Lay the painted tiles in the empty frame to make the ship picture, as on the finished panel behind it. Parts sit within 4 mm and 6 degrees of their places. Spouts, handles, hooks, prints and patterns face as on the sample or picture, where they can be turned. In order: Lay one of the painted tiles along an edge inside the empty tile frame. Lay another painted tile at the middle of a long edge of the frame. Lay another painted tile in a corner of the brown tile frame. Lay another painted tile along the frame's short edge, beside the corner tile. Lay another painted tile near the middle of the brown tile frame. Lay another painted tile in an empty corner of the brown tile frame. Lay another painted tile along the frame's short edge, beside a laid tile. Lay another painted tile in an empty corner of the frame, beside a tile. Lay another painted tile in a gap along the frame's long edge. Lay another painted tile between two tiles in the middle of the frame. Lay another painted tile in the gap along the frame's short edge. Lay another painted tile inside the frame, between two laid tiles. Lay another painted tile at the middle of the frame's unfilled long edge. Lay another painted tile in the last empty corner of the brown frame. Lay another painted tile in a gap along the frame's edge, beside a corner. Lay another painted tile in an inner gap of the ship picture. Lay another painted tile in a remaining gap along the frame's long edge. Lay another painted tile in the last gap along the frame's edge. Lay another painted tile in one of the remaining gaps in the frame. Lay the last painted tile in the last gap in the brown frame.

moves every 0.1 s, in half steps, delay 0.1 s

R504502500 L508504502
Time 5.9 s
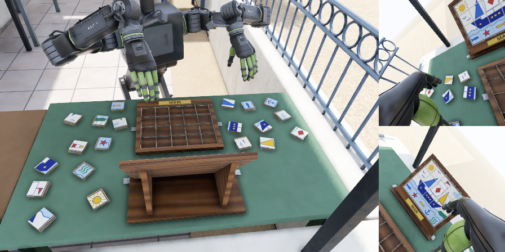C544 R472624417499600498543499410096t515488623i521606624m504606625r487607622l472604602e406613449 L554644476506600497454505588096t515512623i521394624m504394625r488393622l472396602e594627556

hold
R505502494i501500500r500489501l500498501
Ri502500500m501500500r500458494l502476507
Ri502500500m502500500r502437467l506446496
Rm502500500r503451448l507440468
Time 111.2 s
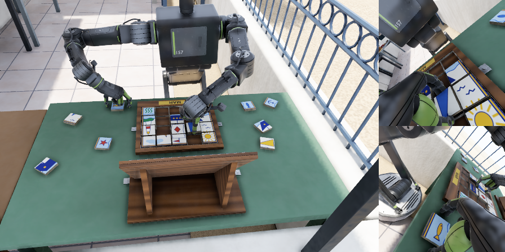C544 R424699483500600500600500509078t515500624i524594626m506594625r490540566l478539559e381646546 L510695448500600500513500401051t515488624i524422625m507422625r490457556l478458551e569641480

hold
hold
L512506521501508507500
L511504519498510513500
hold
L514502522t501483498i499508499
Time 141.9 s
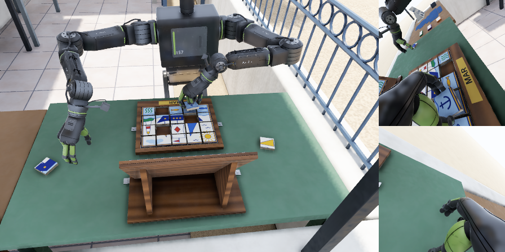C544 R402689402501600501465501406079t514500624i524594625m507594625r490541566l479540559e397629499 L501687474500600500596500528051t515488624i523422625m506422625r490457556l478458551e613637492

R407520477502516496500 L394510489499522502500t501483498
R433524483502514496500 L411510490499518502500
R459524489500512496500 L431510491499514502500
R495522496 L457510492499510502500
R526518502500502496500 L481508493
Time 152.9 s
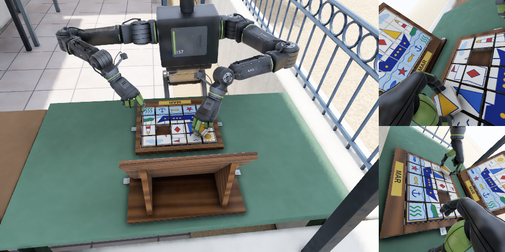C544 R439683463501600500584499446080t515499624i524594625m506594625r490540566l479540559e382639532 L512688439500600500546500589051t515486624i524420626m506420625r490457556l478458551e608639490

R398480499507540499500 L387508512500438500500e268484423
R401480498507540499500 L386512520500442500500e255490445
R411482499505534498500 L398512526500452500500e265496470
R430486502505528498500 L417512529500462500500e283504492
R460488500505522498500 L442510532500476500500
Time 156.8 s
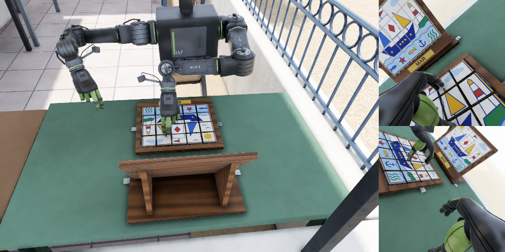C544 R407678463500600500563500422080t515499624i524594625m506594625r490540566l479540559e381645550 L485689445500600500490500600079t515500625i524406626m507406625r490460566l478461559e576639480

L629498536502514501500e538488505
R522498504 L639502539502514501500e548486510
L644502537500514500500e548488517
L650502531501510498500e556488523
L656500527503508499500e558488533
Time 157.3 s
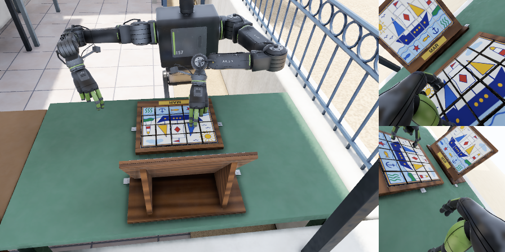C544 R407678463500600500563500422080t515499624i524594625m506594625r490540566l479540559e381645550 L517688457500600499504501600080t515501625i524406626m507406625r490460566l478461559e612639492

L656494527502506501500e558480541
L660494531502504501500
L662490532502504501500
L663490535504504502500
L661492539504504502500
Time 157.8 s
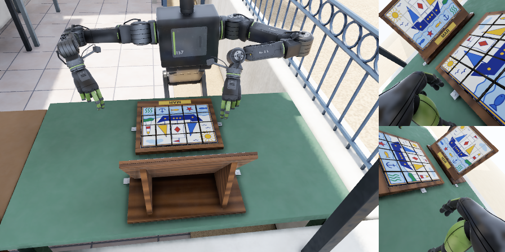C544 R408677463500600500563500422080t515499624i524594625m506594625r490540566l479540559e381645550 L551685467500600499517501599080t515501625i524406626m507406625r490460566l478461559e642639527

L656494540504508500500
L648494543504516497500
L638494541502522496500
L628494538503528495500
L628496538504530493500
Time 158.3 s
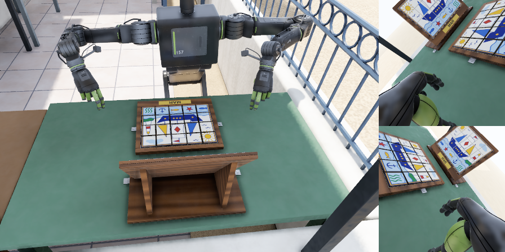C544 R408677463501600500563500422080t515499624i524594625m506594625r490540566l479540559e381645550 L584681478500600499529501596080t515501625i524406626m507406625r490460566l478461559e648639569

L625494536501532494500
L608496530501532494500e498506508
Re502510510 L591498522501528494500e502512492
L567500513499524493500
R513498495 L542500505499522493500
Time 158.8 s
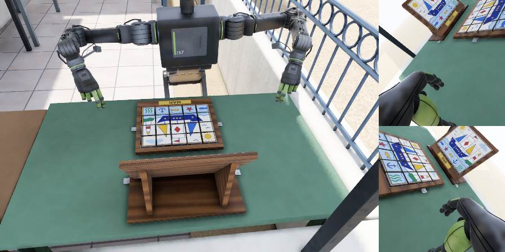C544 R408677464501600500563500422080t515499624i524594625m506594625r490540566l479540559e381646550 L612678488499600500540500592080t515501625i524406626m507406625r490460566l478461559e644642586

L522506500
R512500497
hold
hold
hold
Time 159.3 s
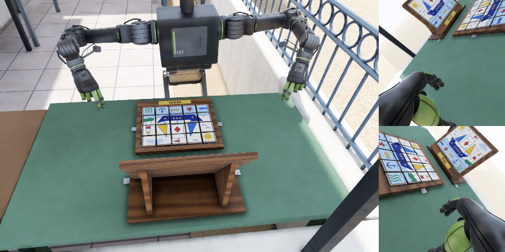C544 R408677463501600500563500422080t515499624i524594625m506594625r490540566l479540559e381646550 L616678489500600500542500591080t515501625i524406626m507406625r490460566l478461559e644642586

hold
hold
hold
hold
hold
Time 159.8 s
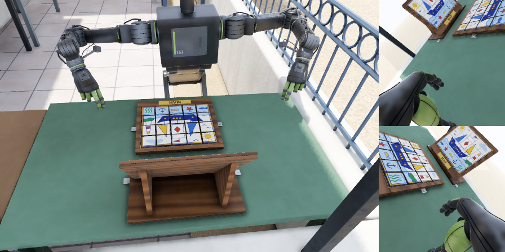C544 R408677463501600500563500422080t515499624i524594625m506594625r490540566l479540559e381646550 L616678489500600500542500591080t515501625i524406626m507406625r490460566l478461559e644642586

hold
hold
hold
hold
hold
hold
hold
R512500497
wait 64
L505504494498512495500
hold
hold
hold
hold
hold
hold
hold
hold
hold
hold
hold
hold
hold
hold
hold
hold
hold
hold
hold
hold
hold
hold
hold
hold
hold
hold
hold
hold
hold
hold
hold
hold
hold
hold
hold
hold
hold
R512500497
hold
hold
hold
hold
hold
hold
hold
hold
hold
hold
hold
hold
hold
hold
hold
hold
hold
hold
hold
hold
hold
hold
hold
hold
hold
hold
hold
hold
hold
hold
hold
hold
hold
done
